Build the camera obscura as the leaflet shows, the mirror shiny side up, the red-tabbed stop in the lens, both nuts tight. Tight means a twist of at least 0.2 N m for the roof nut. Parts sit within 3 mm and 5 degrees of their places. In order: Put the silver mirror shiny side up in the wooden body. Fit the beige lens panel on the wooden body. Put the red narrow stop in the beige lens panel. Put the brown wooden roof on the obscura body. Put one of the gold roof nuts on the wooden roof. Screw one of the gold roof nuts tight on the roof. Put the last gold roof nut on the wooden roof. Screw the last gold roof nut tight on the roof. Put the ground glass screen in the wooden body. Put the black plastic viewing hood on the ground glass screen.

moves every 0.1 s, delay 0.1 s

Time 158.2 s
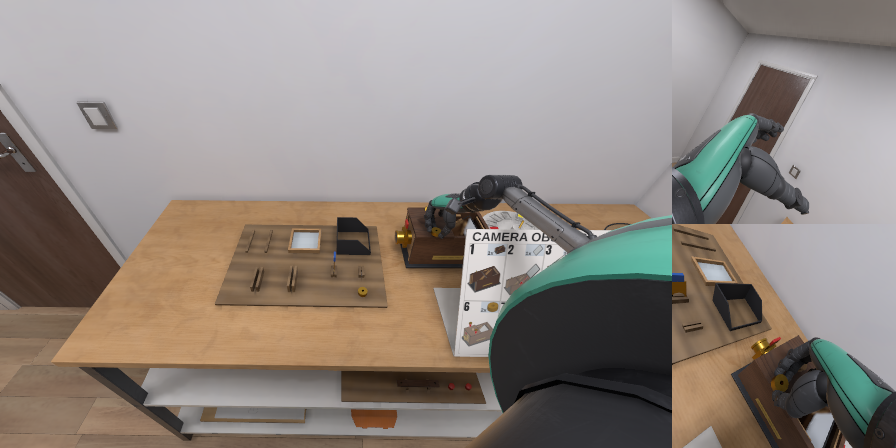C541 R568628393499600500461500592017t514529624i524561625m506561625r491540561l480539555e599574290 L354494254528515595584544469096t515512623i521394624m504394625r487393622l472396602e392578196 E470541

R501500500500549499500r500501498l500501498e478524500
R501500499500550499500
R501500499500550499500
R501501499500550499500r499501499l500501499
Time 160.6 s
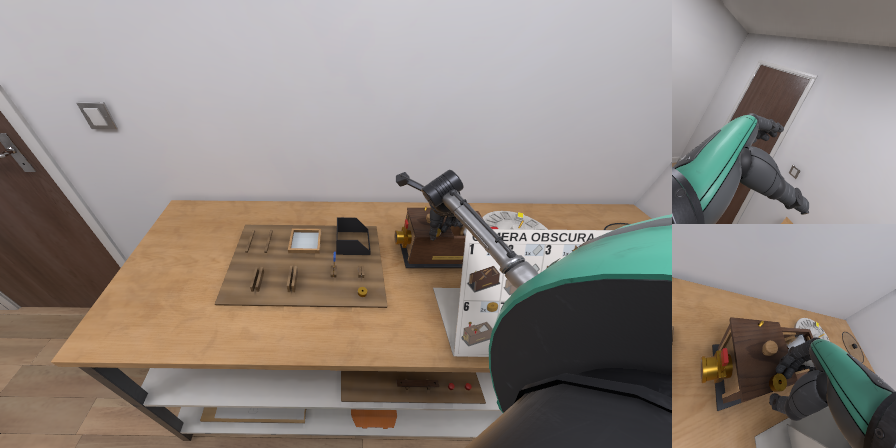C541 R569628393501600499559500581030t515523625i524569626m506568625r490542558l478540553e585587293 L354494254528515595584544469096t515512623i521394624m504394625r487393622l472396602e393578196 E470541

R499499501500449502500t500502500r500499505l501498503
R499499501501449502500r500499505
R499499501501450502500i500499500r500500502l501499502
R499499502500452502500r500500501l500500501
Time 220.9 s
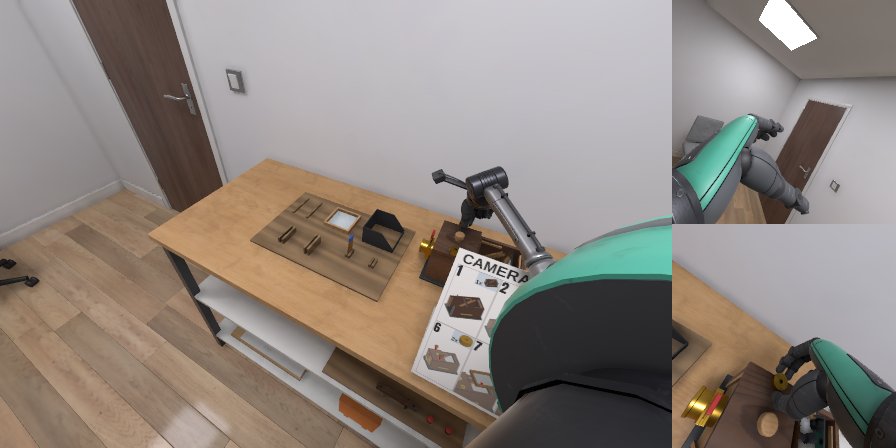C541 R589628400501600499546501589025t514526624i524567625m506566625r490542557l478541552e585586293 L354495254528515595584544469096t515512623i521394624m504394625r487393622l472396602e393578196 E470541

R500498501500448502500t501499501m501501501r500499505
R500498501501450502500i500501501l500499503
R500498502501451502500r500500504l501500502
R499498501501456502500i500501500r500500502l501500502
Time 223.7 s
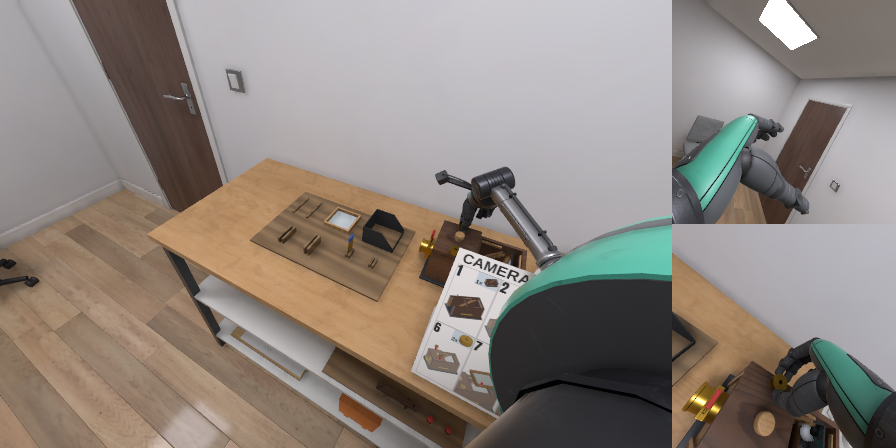C541 R589628400499600500556501583016t514530624i524563625m506560625r490540560l479539554e586585294 L354494254528515595584544469096t515512623i521394624m504394625r487393622l472396602e392578196 E470541

R499500500499550499500
R498500500499550499500r500501498l500501499
R498500500499547498500
R498500500499542499500
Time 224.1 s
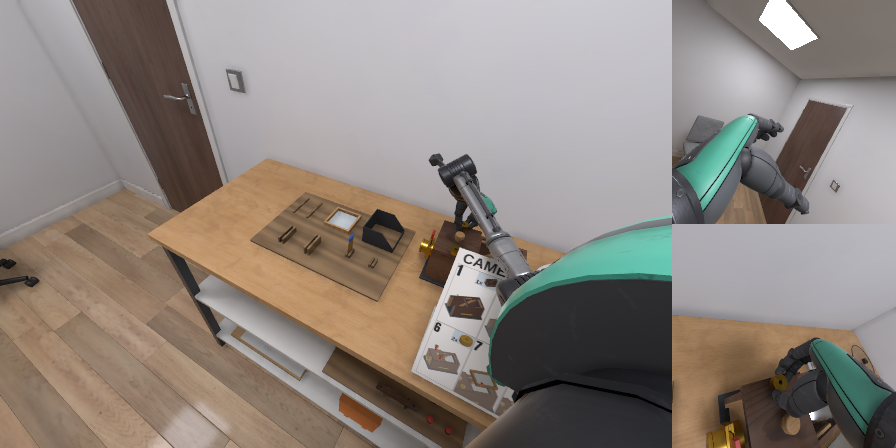C541 R589628400499600501597501523016t514529624i524562625m507560625r490541557l479540552e570584308 L354495254528515595584544469096t515512623i521394624m504394625r487393622l472396602e393578196 E470541

R498500500499534499500r499501499l500501499
R498500500499519499500
hold
hold
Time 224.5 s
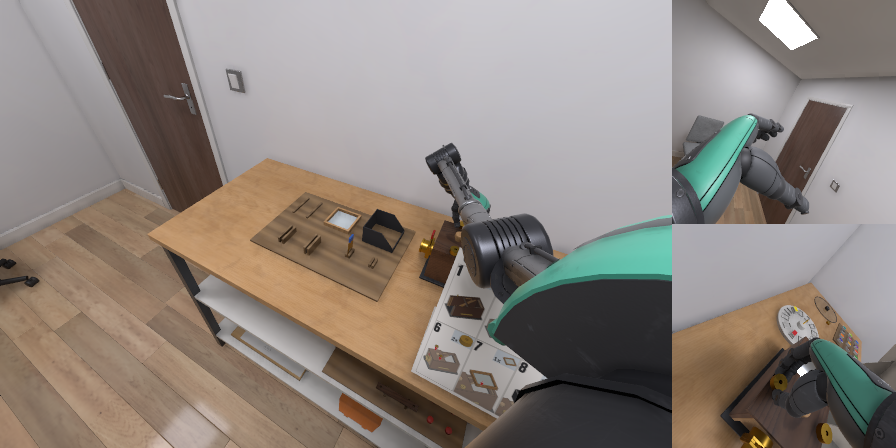C541 R589628400500600501597500475016t514530624i524563625m507560625r490542556l478541551e559572320 L354495254528515595584544469096t515512623i521394624m504394625r487393622l472396602e393578196 E470541

R500500500499494500500t503512497i499494498
R500500500500486500500t501505499i499497499m500497499
R501500501500471501500t499500500i499500500m500501500
R501500501500457501500t499499500i500501500
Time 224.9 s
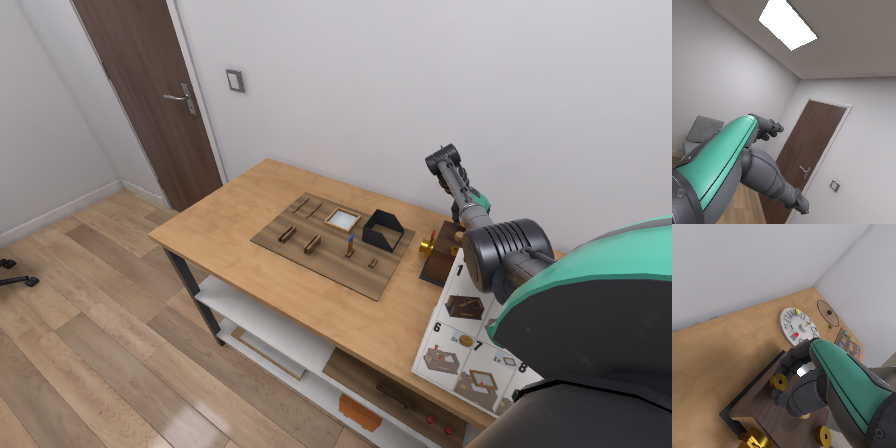C541 R589628400500600500599500489017t515530624i524564625m507561625r490543556l478542551e564579314 L354495254528515595584544469096t515512623i521394624m504394625r487393622l472396602e393578196 E470541

R501500501500450501500t499498500i500501500m500502500
R501500501500449501500t500498500i501502500m500502500e541514462
R501499501500449501500t500496500i500503500m500504500
R500499501500449501500m500504500
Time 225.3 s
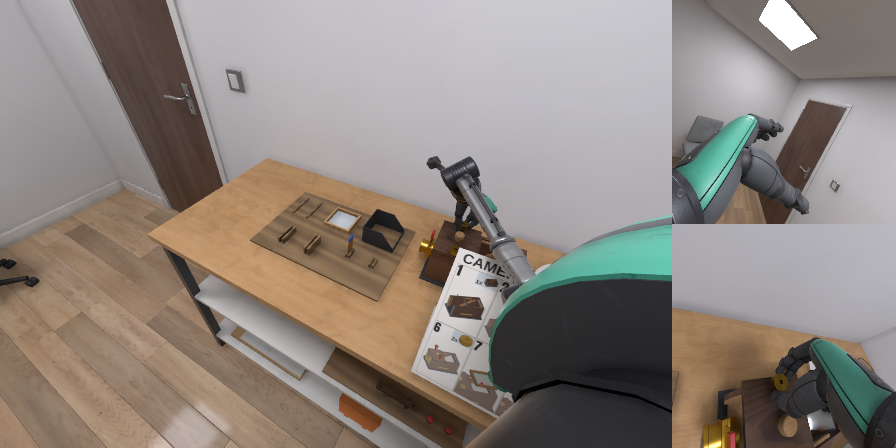C541 R589628400500600500586500551022t514527624i524565625m506563625r490543556l478542551e576586302 L354494254528515595584544469096t515512623i521394624m504394625r487393622l472396602e392578196 E470541

R501499501500449501500r500500501l500500501
R501499501501449501500t501500500m500503500r500500503l500499504
R501498501501450502500r500499504l500499503
R501499501500451502500m500502500r500498507l501498505
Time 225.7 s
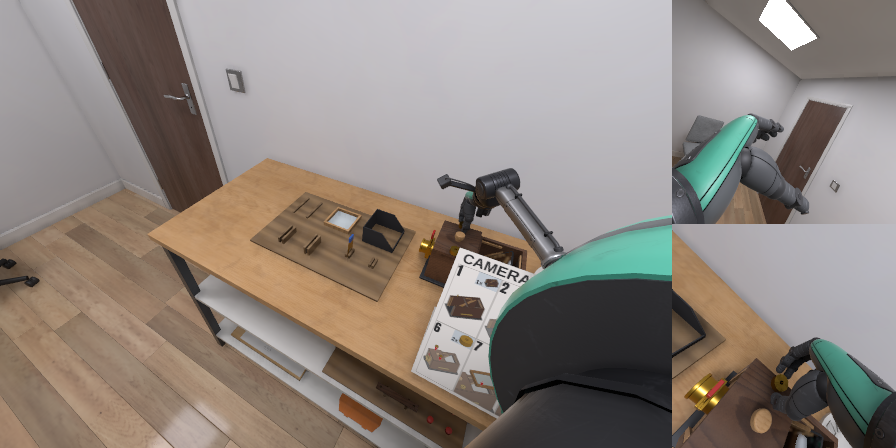C541 R589628400501600499526501597028t514524624i524568625m506567625r490542557l478541552e590583292 L354495254528515595584544469096t515512623i521394624m504394625r487393622l472396602e393578196 E470541

R501499501500452502500r500499504l501500503
R501499501500453502500i500501500r500501504l500500503
R501499501500457502500r500500502l500500502
R500499501500463502500r500500502
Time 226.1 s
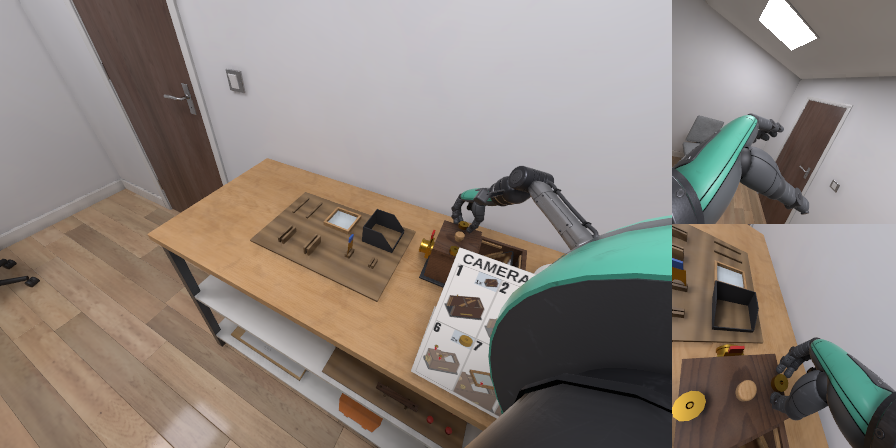C541 R589628400501600499455501589029t515525624i524568625m506569625r490541563l478540557e594575297 L354494254528515595584544469096t515512623i521394624m504394625r487393622l472396602e392578196 E470541

R500499500500467501500
R499499499501477501500r500499501l501500501
hold
R501500499500498500500r500499501
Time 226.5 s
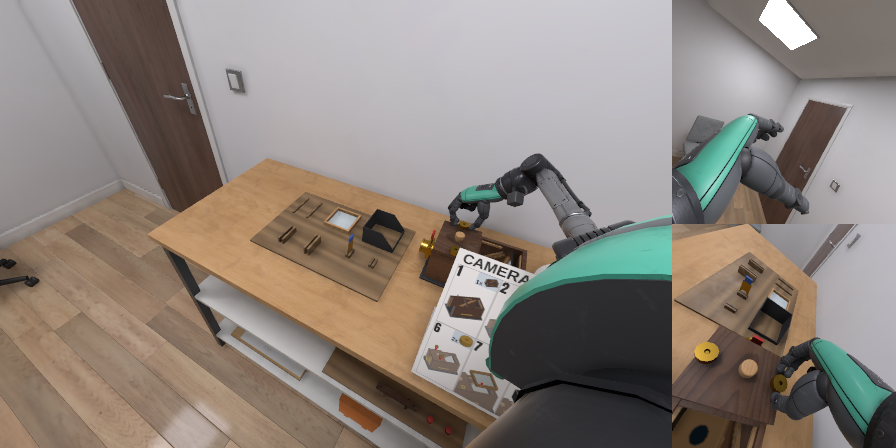C541 R589628400500600500419500559029t515525624i524569625m506569625r490541565l478540558e587567310 L354495254528515595584544469096t515512623i521394624m504394625r487393622l472396602e393578196 E470541

Rl500499501
R500499500
Rt500501500i500499500m500498500
Rt500505500i500495500m500495500
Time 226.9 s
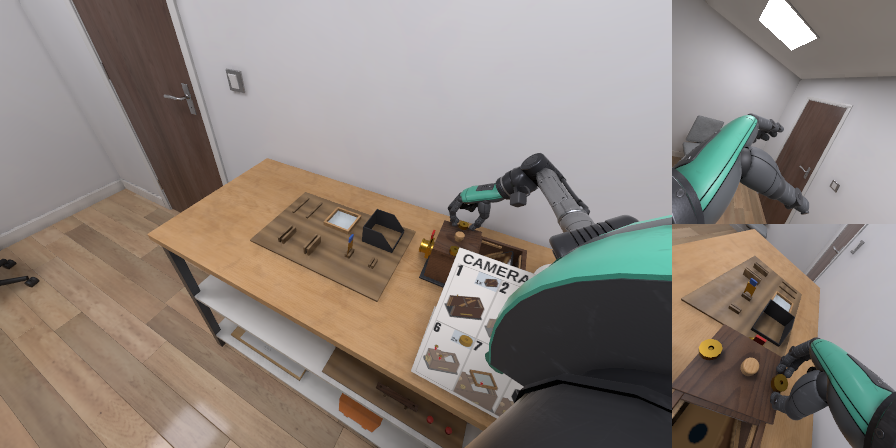C541 R589628400500600500418500557029t515525624i524569625m506569625r490540566l478539560e586567311 L354494254528515595584544469096t515512623i521394624m504394625r487393622l472396602e392578196 E470541

R500500500500502500500m500495500
R500500500500503500500t500504500i500495500m500495500
R500499500500502500500t500499500i500495500m500494500
R500500500500502500500i500495500
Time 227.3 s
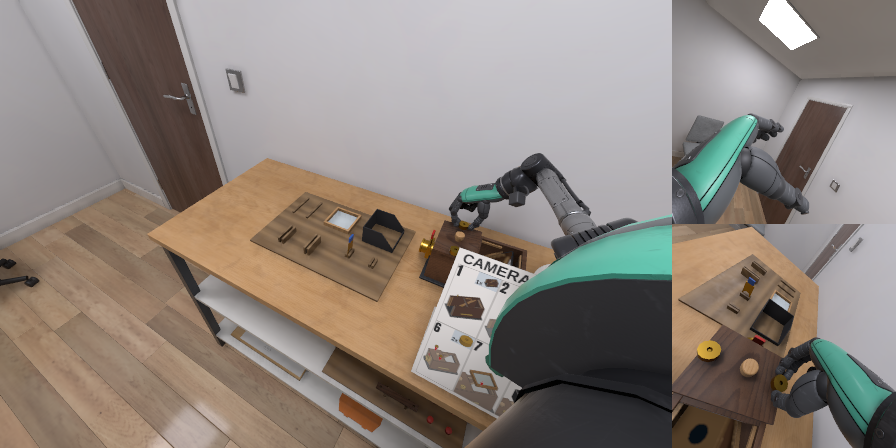C541 R589628400500600500419500559021t515528624i524564626m506564625r490540566l478539560e587568310 L354495254528515595584544469096t515512623i521394624m504394625r487393622l472396602e393578196 E470541

R500500501500503500500t501502499i500499499m500499499
R500500500500506499500t501509498i499498499m500498498r500500499l501500499
R501500499500511499500t502515496i499496498m500496497r500500497l501500497
R501500500500523500500t502516496i499494498m499494497e518511475
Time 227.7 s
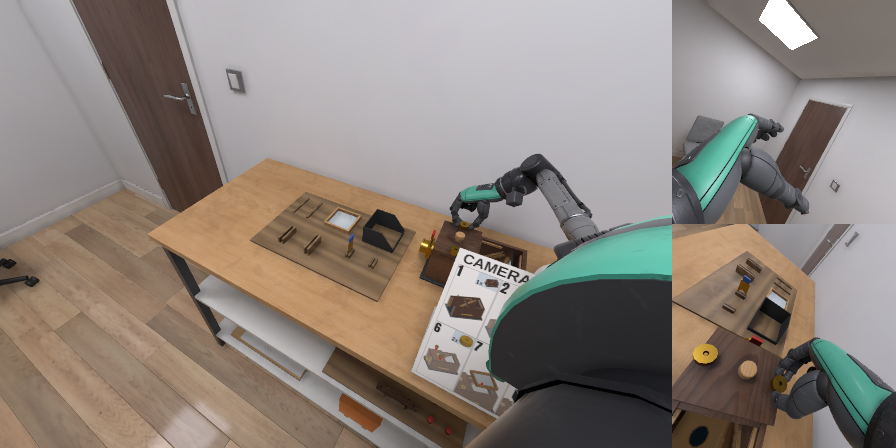C541 R589628400500600500423500564019t515527624i524562625m507561625r490540566l479539560e588569308 L354495254528515595584544469096t515512623i521394624m504394625r487393622l472396602e393578196 E470541

R501500500500537500500r500500497l501500497
R500500500500545500500i499493498r500500497l501501497e513518466
R500500500501548500500m500494498e502521474
R500500500501549499500r500500497l500500498
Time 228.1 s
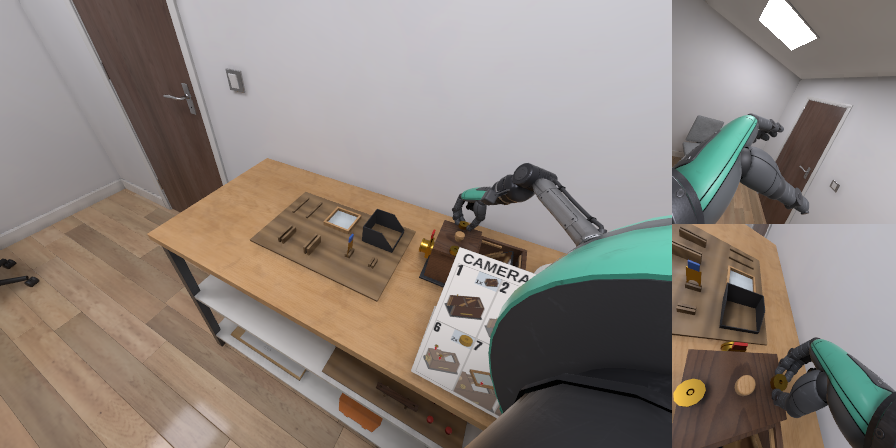C541 R589628400500600499462501592017t514530624i524563625m506561624r490540562l479539556e595575296 L354494254528515595584544469096t515512623i521394624m504394625r487393622l472396602e392578196 E470541

R500500500500549499500r500501497l500500498
R500500500500550499500
R500500500500551499500
R500501500500551499500r500501498l500501498
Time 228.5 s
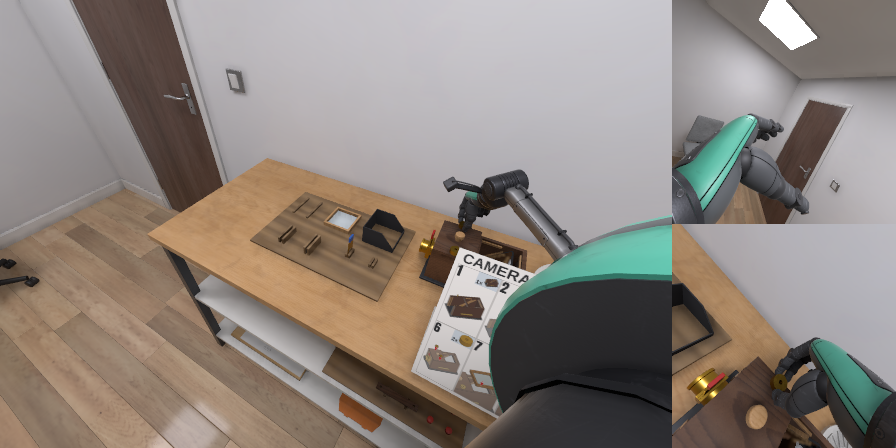C541 R589628400500600500534500594017t514530624i524563625m506561625r490540559l479540553e591582292 L354494254528515595584544469096t515512623i521394624m504394625r487393622l472396602e393578196 E470541

R500501500499551499500
R499500500499550499500
R499501500499550499500r500501499l500501499
R499501499499548499500
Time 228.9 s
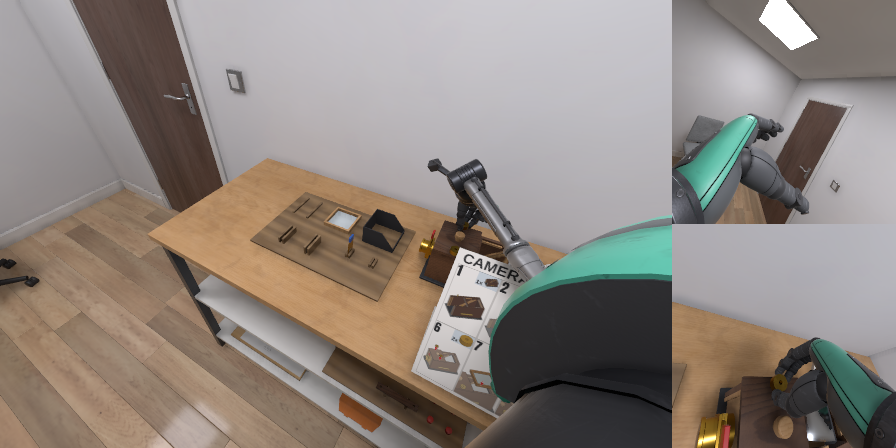C541 R589628400499600501589500546017t514529624i524562625m506560625r490541557l479541551e577585302 L354495254528515595584544469096t515512623i521394624m504394625r487393622l472396602e393578196 E470541

R499501499498544499500
R498501499498538499500m500495498r499502499
R498500499499524500500
R499500499499509500500
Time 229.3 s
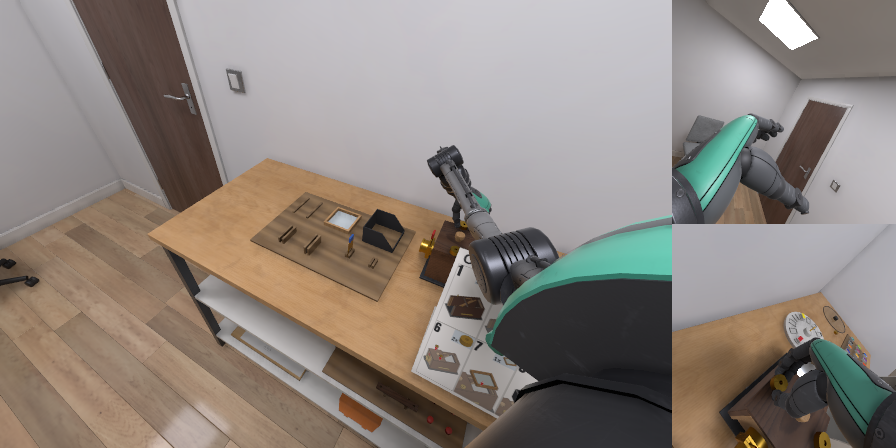C541 R590628400500600501598500482017t514529624i524562625m506560625r490542556l478541551e562574318 L354495254528515595584544469096t515512623i521394624m504394625r487393622l472396602e393578196 E470541

hold
hold
R500501500500494500500t502511497i499494498m500496498
R500501500500486500500t500504499i500498499m500498499
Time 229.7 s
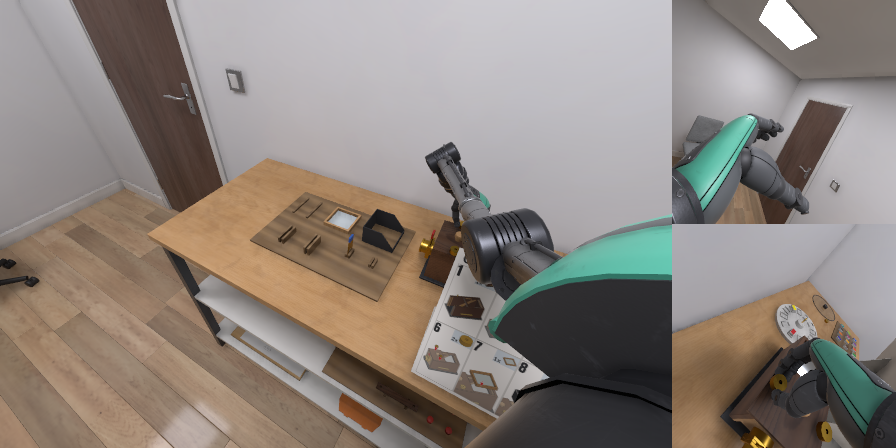C541 R589628400500600500597500474017t515530624i524562625m506561625r490543556l478541551e560571321 L354494254528515595584544469096t515512623i521394624m504394625r487393622l472396602e392578196 E470541

R501500500500471501500t500499500i500501500m500501500
R501500501500456501500m500501500
R501500501500449501500t499498500i500501500m500502500
R501500501500448501500t499498500i500502500m500503500
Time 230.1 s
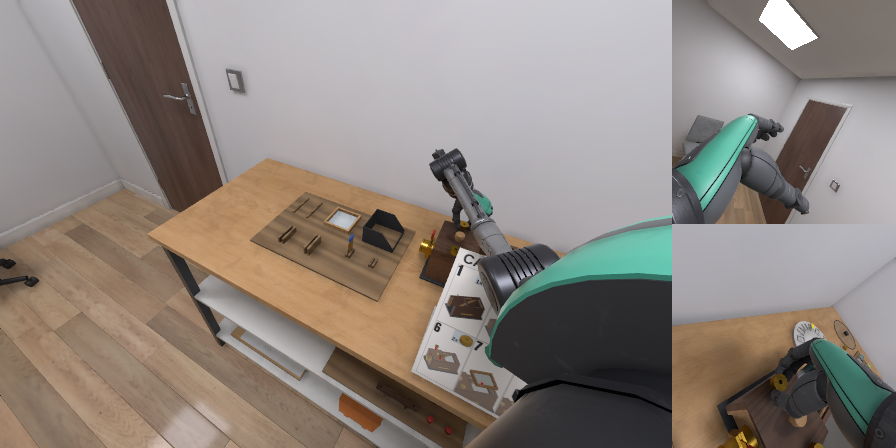C541 R589628400500600500599500515020t515528624i524564625m506562625r490543556l478541551e569582310 L354495254528515595584544469096t515512623i521394624m504394625r487393622l472396602e393578196 E470541

R501499501500449501500t499496500i500504500m500504500e541504466
R500498501500449501500i500503500
R500498501501449501500t500499500i500502500m500504500r500499502l500499501
R500498501501449501500r500498506l501498505
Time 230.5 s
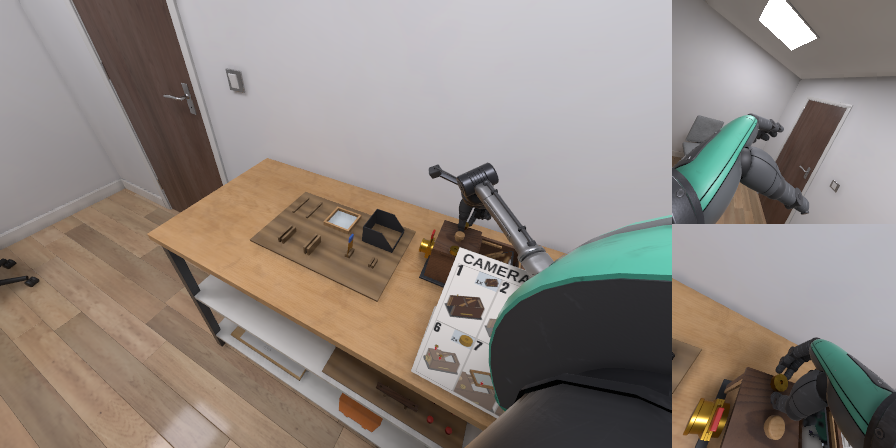C541 R589628400500600499561501580027t514525624i524568625m506566625r490543556l478541551e585585295 L354494254528515595584544469096t515512623i521394624m504394625r487393622l472396602e392578196 E470541

R500498501501450501500r500498504l500499504
R501498501500451502500r500497504l501499506
R501498501500452502500r500498504
R500499501501453502500l501499504
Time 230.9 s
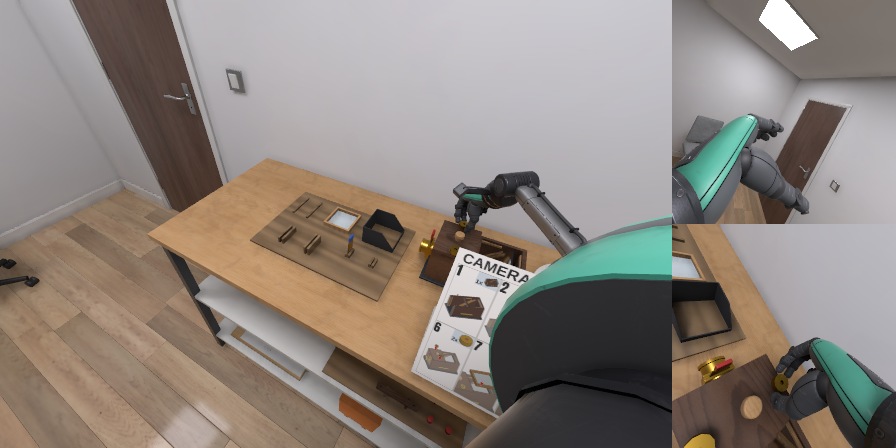C541 R589628400501600499490501599028t514525624i524568625m506568625r490541561l478540555e595578292 L354494254528515595584544469096t515512623i521394624m504394625r487393622l472396602e392578196 E470541

R500499501501457502500l500500502
R500498501500463501500t501500500r500500502
R499499501500467501500
R499499500500476501500r500501502
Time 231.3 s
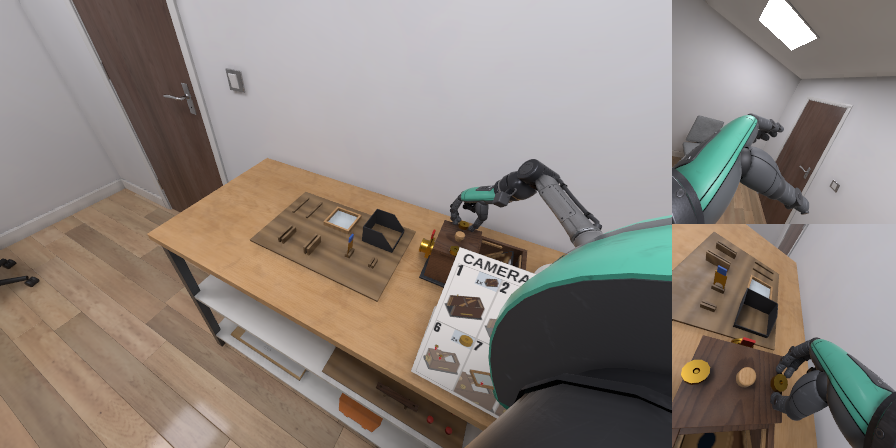C541 R589628400501600500433501574028t514525624i524568625m506568625r490539564l478539559e591572303 L354494254528515595584544469096t515512623i521394624m504394625r487393622l472396602e392578196 E470541

R499498499500489501500
R500499499
hold
Ri499499500
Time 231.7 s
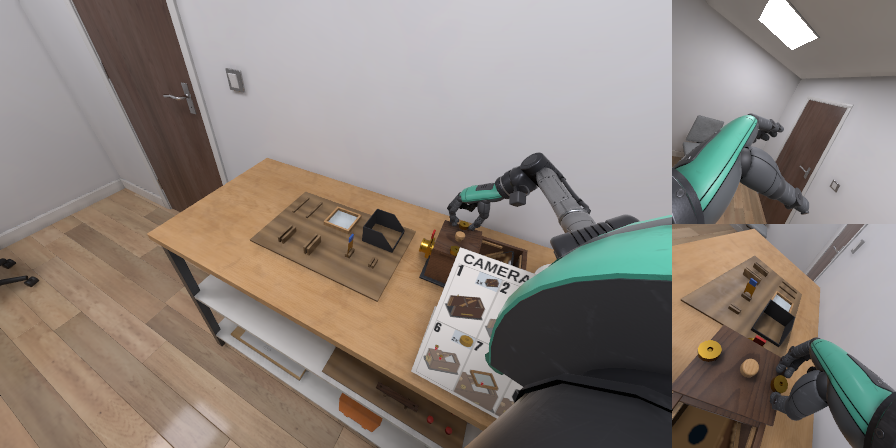C541 R589628400500600500418500557028t515525624i524568625m506569625r490540566l478539559e587567311 L354494254528515595584544469096t515512623i521394624m504394625r487393622l472396602e393578196 E470541

Rt500504500i499495500m500496500
R500500500500501500500i500495500
R501500500500502500500t500504500i500495500m500496500
R501500500500503500500t500499500i500495500m500496500
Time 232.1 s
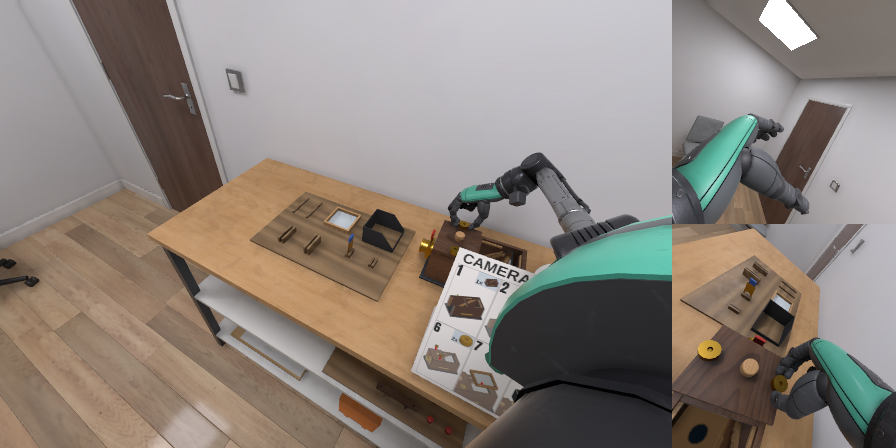C541 R589628400500600500418500558023t515527624i523564625m506566625r490540566l478539559e587567311 L354494254528515595584544469096t515512623i521394624m504394625r487393622l472396602e392578196 E470541

R500500500500503500500i500499500m500496501
R500500500500502500500m500496500
R501500500500505499500m500495500
R501500500500510499500t500504499i499496499m500498499
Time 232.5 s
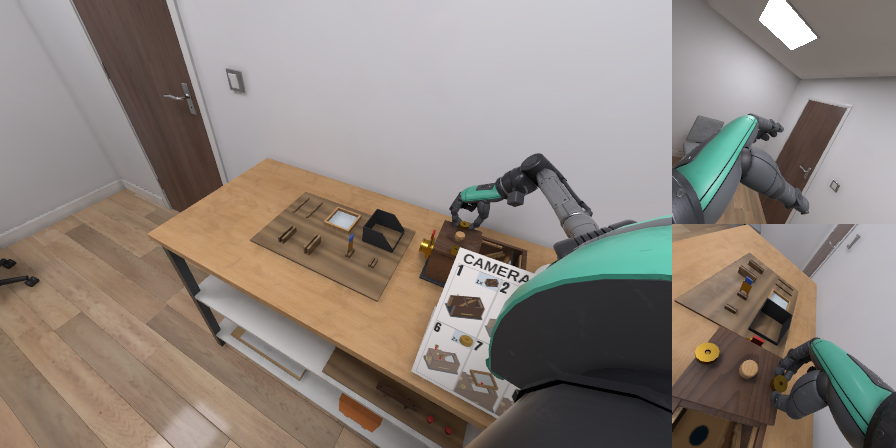C541 R589628400500600500421500561021t515526624i524563626m506562626r490540566l478539559e588568309 L354494254528515595584544469096t515512623i521394624m504394625r487393622l472396602e393578196 E470541

R501500500500522500500t501509498i499494498m500497498r500500497l501500498
R502500499500538500500t501512497i499492498m499496497e516521465
R502500499500547499500t502512497m499495498r500500497l501501497
R501500499501548499500t502513497i499492498r500500497
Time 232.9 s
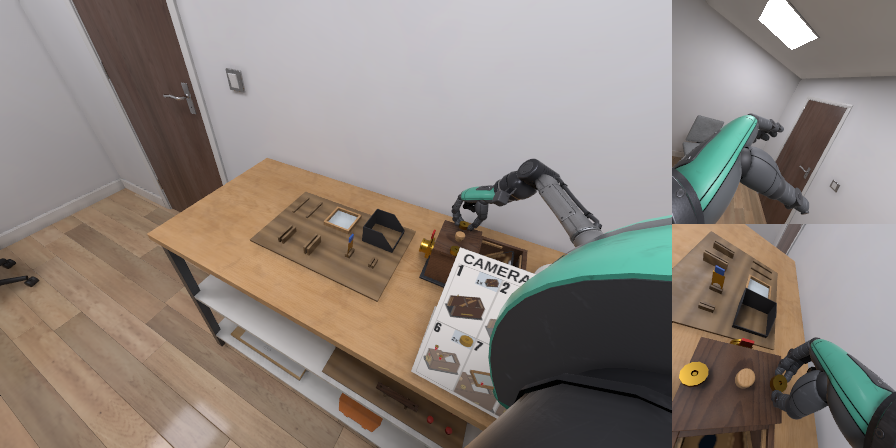C541 R589628400500600499454501589017t514529624i524562626m506561625r490540564l479539557e594576296 L354494254528515595584544469096t515512623i521394624m504394625r487393622l472396602e392578196 E470541

R500500499501548499500t502511497i498491497m500494498r500500497l501500498e499515482
R500500499500550500500r500500497l500500498
R500501500500551500500i498490497r500500497l500500498
R500501500500550499500
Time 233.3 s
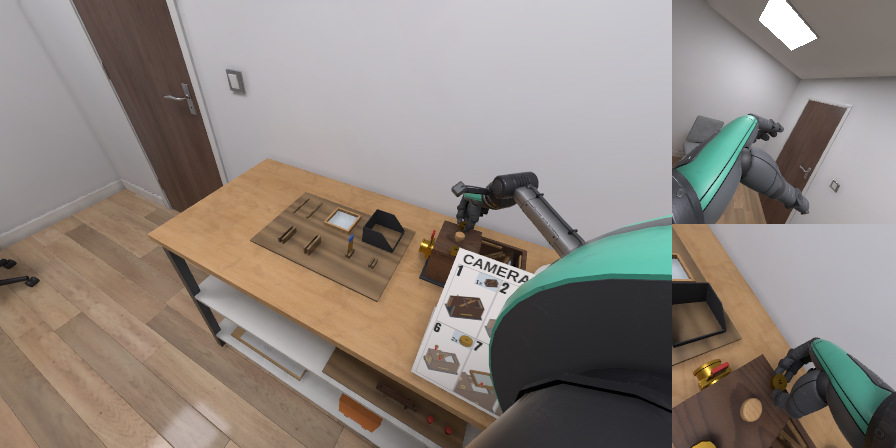C541 R589628400500600500516500599017t515529624i524562626m506560625r490540561l479540555e593581291 L354495254528515595584544469096t515512623i521394624m504394625r487393622l472396602e393578196 E470541

R499500499500550499500t502512497i499492497m500496498r500501497l500501498
R499501499499551499500
R499501500499551499500
R499500500499550499500t502513497r500501498l500501498
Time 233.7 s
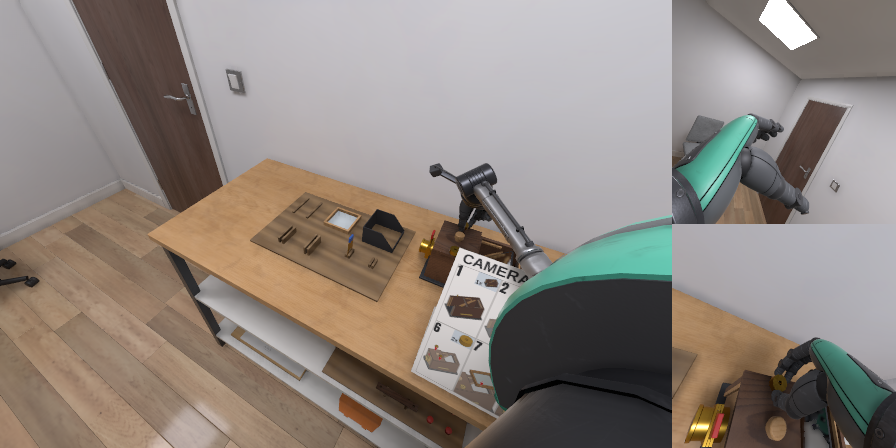C541 R590628400499600501585500553017t514528624i524561625m506559624r490541558l478541552e576585302 L354495254528515595584544469096t515512623i521394624m504394625r487393622l472396602e393578196 E470541

R498500499499547499500
R498501500499542499500
R499501500498538500500t504513497m500497499r499502499
R498500499498525500500
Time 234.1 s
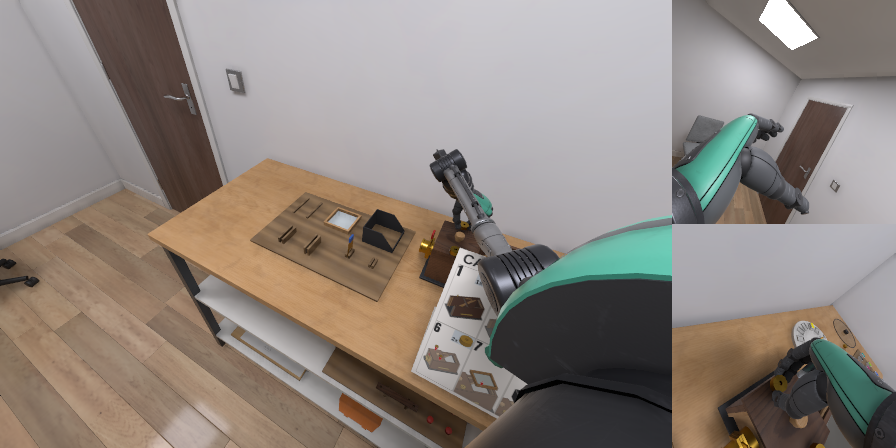C541 R590628400500600501600500496017t513528624i524561625m506560624r490542556l478542551e565579314 L354495254528515595584544469096t515512623i521394624m504394625r487393622l472396602e393578196 E470541

hold
Rt504511497i498493498
R500501500500500500500t504509498i498493499m500497499
Rt504510497i498493498
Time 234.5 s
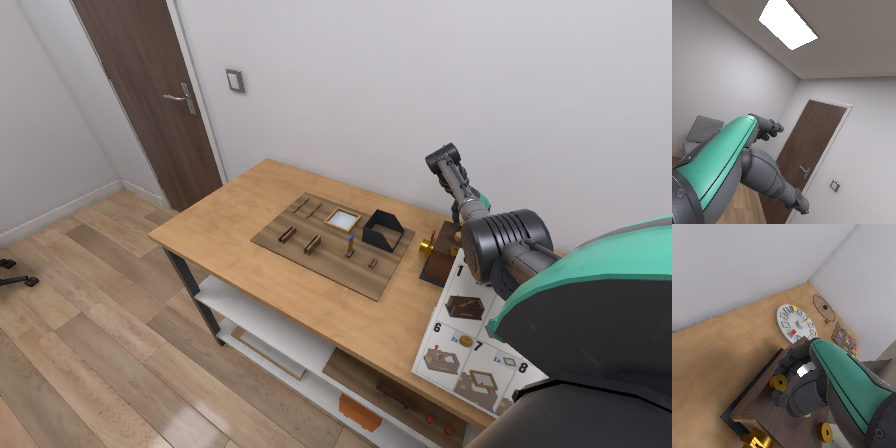C541 R589628400500600500597500474017t514529624i524561625m506560625r489543556l478542551e560571321 L354495254528515595584544469096t515512623i521394624m504394625r487393622l472396602e393578196 E470541

Rt503509498
R500501500500496501500t501504499i500497499m500499499
R500501500500489501500t499500500i501500500m500501500
R501501501500474500500t499499500i500501500
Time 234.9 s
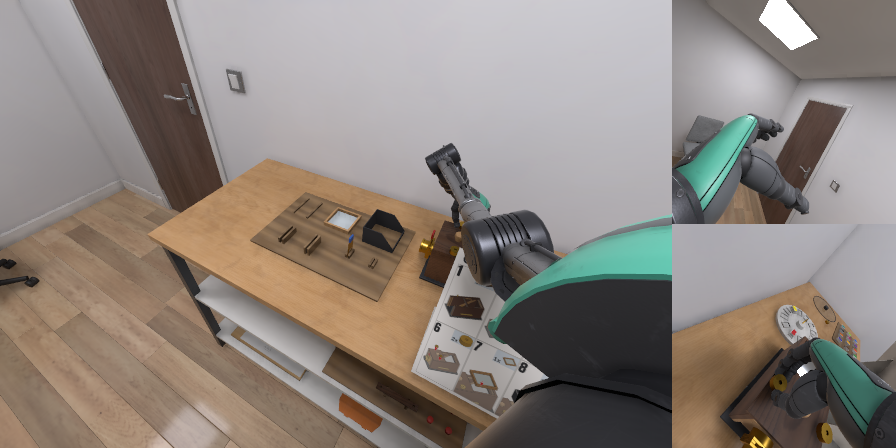C541 R589628400500600500597500477017t515529624i524562625m506560625r489543556l478542551e560572320 L354495254528515595584544469096t515512623i521394624m504394625r487393622l472396602e393578196 E470541

R501500501500459500500t499498500i500502500m500502500
R501500500499451501500t500498500i499502500m500502500
R501499500500449501500t500496500i500503500m500504500e543515461
R501499501500449501500
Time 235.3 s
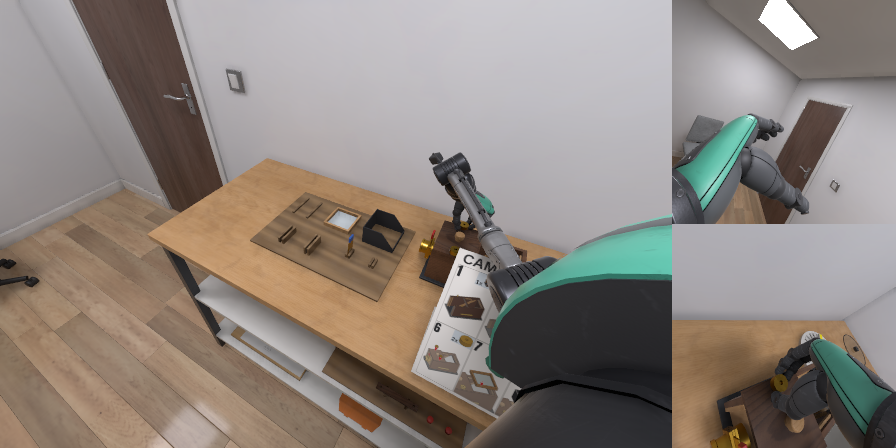C541 R589628400500600500595500530022t514526624i524564626m506563625r489543556l478542551e571584306 L354495254528515595584544469096t515512623i521394624m504394625r487393622l472396602e393578196 E470541

R500499501500449501500t500499500i500503500m500505500r500498502l500499502
R500499501500449501500t501501500r500499504l500499503
R500499501500449501500r500498507l501498506
R501498501500449502500l501499504
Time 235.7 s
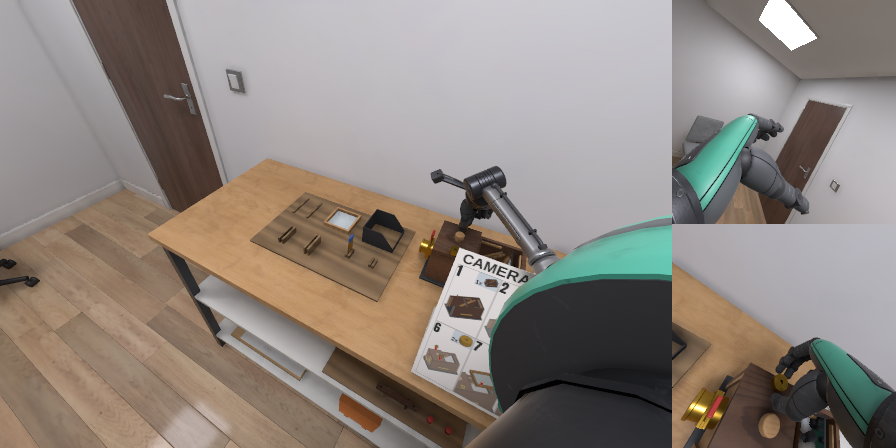C541 R589628400501600499548500588028t514524624i524568626m506568625r490542557l478541552e587584293 L354495254528515595584544469096t515512623i521394624m504394625r487393622l472396602e393578196 E470541

R501498501500450502500i500501500r500499503
R501498501501452502500r500500502l500500502
R501499501501454502500r500500502
R500499501500457502500
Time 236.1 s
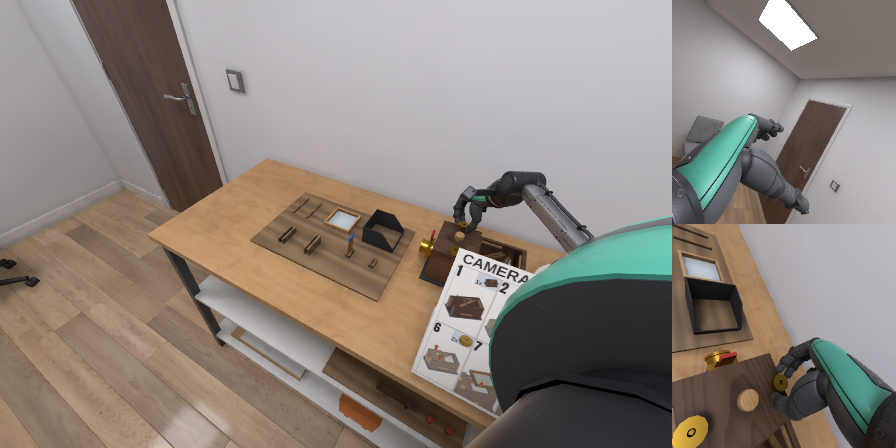C541 R589628400501600499475501597028t515525624i524569626m506568625r490541563l478540557e595577293 L354495254528515595584544469096t515512623i521394624m504394625r487393622l472396602e392578196 E470541

R500499501500463502500r500500502l501500501
R500499501500467502500l501500501
R499499500500473501500
R499498500500485500500l500499501
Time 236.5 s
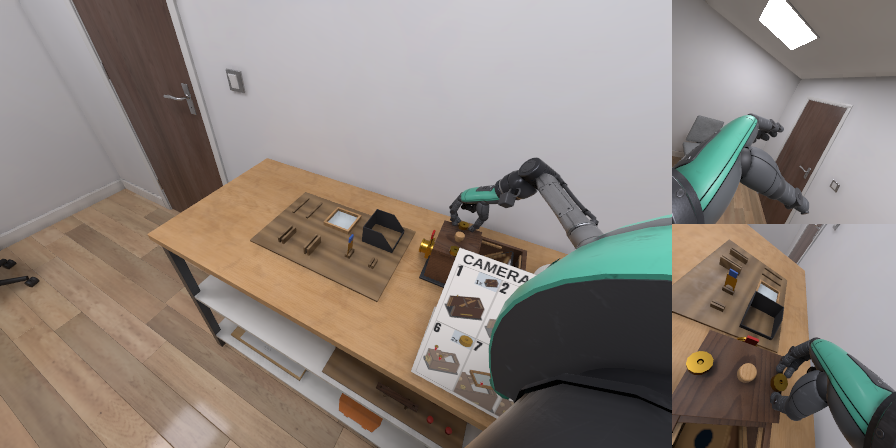C541 R589628400500600500423500564029t515525624i524569626m506568625r490541565l479540559e587568310 L354495254528515595584544469096t515512623i521394624m504394625r487393622l472396602e393578196 E470541

R500499499
R501500499500500500500
hold
hold
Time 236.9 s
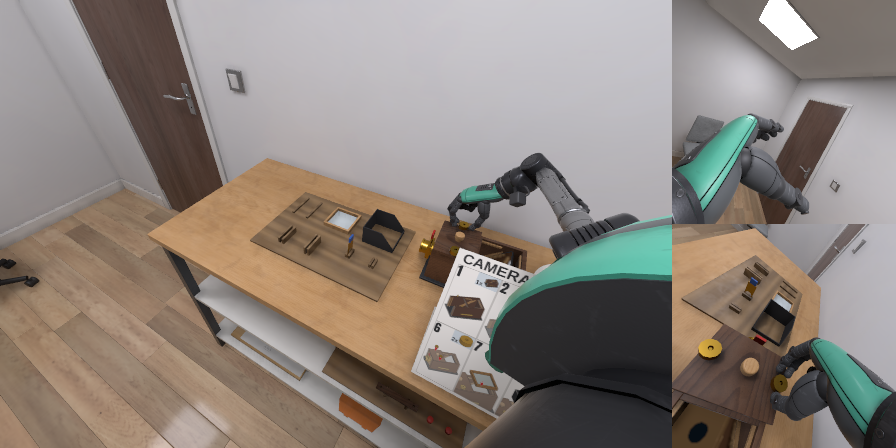C541 R589628400500600500418500557029t515525624i524569626m506568625r490541566l478539559e586566311 L354495254528515595584544469096t515512623i521394624m504394625r487393622l472396602e393578196 E470541

R499500500500501500500t500503501i500494500m500496501
R499500500500502500500
R500499500500502500500t500504500i500494500m500495500
R500499500500503500500t500506500i500494500m500494500
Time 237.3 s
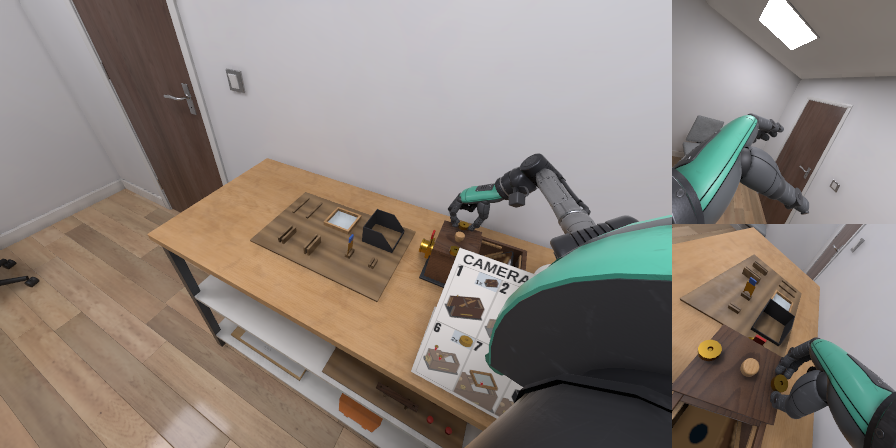C541 R589628400500600500419500559022t515527625i524564626m506565626r490541566l478539559e587567310 L354495254528515595584544469096t515512623i521394624m504394625r487393622l472396602e393578196 E470541

Rt500501500i500494500m500494500
R500500500500503500500t500502499i499498499m500499499
R501500500500507500500t501508498i499496498m500497498r500500499l501500499
R501501500500514500500t501515496i498495498m500496497r500500497l501500497
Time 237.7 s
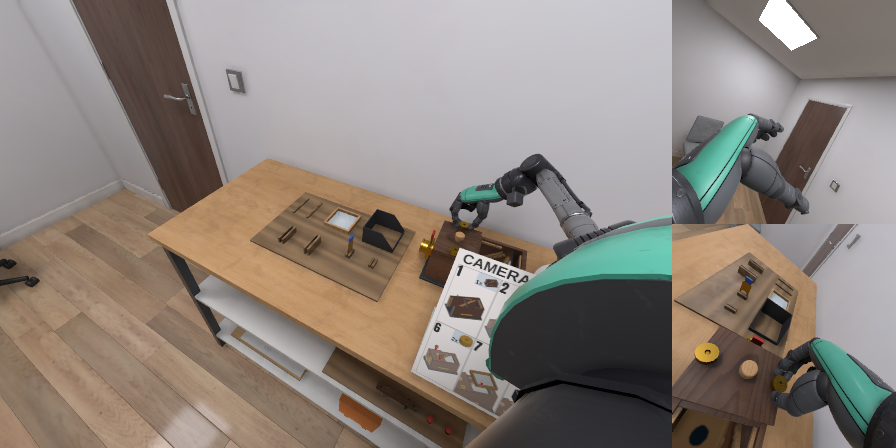C541 R589628400500600500422500563020t515527625i524561626m507562626r490541566l478539559e589569308 L354495254528515595584544469096t515512623i521394624m504394625r487393622l472396602e393578196 E470541

R501500500500529499500t502516495i498493497m499494497e515519470
R502500500500542499500i498492498r500500497
R502500500501548499500t502515496m499494498r500500497l501501497e512518467
R501500500501549499500i498490497
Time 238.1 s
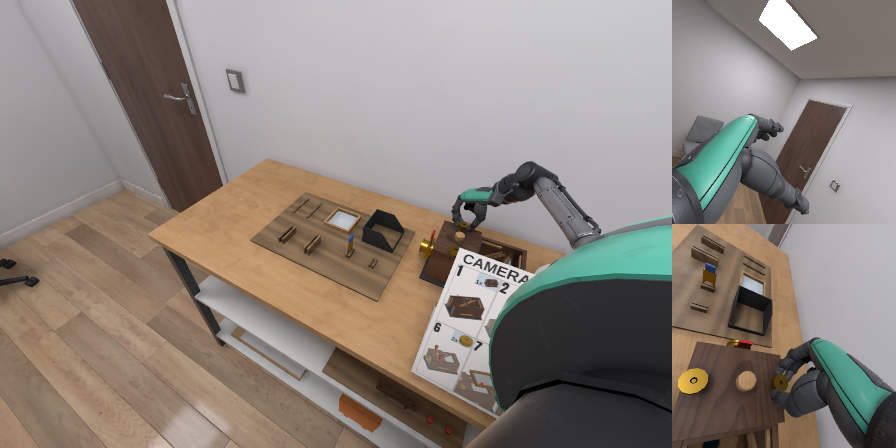C541 R589628400500600499452501588017t515530624i524562626m506562625r490540563l479539557e594575298 L354495254528515595584544469096t515512623i521394624m504394625r487393622l472396602e393578196 E470541

R500500500500549500500t501514496r500500497
R501500500500549500500r500501497l500500498
R501500500500550499500
R501500500500551499500
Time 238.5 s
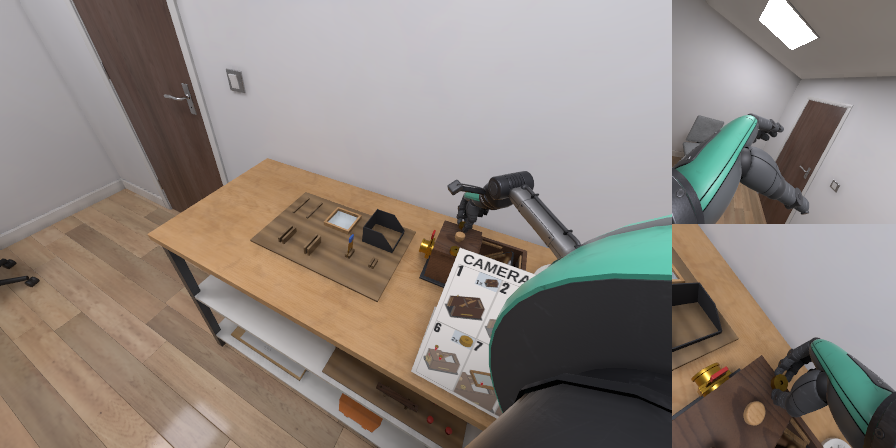C541 R589628400499600500523500597017t515530624i524562626m505561625r490541559l479540554e592581291 L354495254528515595584544469096t515512623i521394624m504394625r487393622l472396602e393578196 E470541

R501500499500551499500t501514496r500501498l500501498
R500501499500550499500
R500501499499550498500
R500500499499549499500m501495498r500501499l500501499
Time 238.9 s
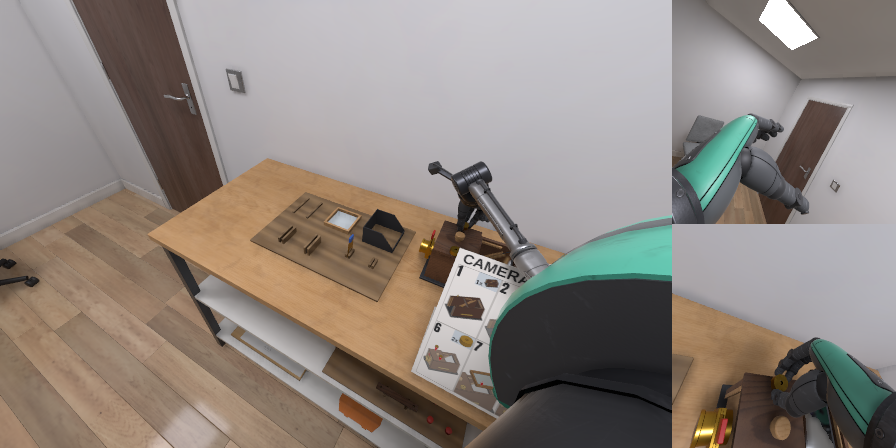C541 R589628400499600501584500555017t515530624i524562626m505561625r490542557l478541551e579585300 L354495254528515595584544469096t515512623i521394624m504394625r487393622l472396602e393578196 E470541

R500500499499545499500
R500501499499541499500
R499501498500533499500
R499500498500517499500
